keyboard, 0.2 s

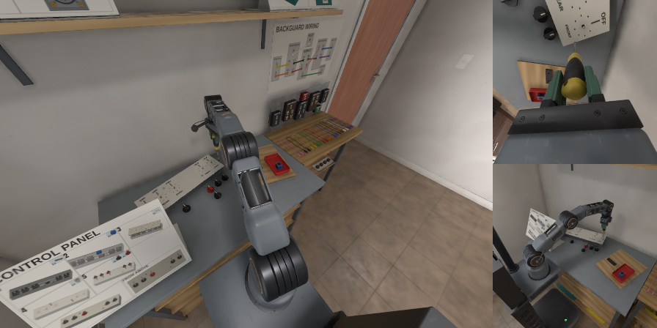R -155 503 692, -7 100 5, -69 -9 72, 32. Base. Camera 750, 0 71 71, 100 0 0

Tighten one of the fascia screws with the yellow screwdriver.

> a26 r9 s26 k2 e13 x9
